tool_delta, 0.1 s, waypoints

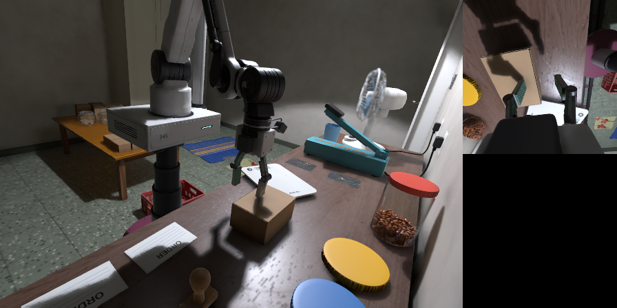R 71 297 523, 0 100 0, -77 0 64, 63. Camera 376, 4 38 93, 100 -10 0

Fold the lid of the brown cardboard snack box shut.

R500476488499500500540
